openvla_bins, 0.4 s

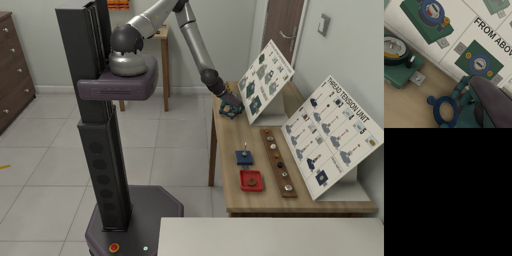R 188 -62 1407, -1 82 57, 100 0 1, 28, tips 16 17 107, 16 78 108, 7 44 65, -10 41 58, -21 40 53. Base. Camera 1563, 1 -82 -57

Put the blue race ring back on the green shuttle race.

129 118 121 128 128 128 36 128 128 128 128 128 128 128 128 127 128 129 127 128 129 127 128 128 128
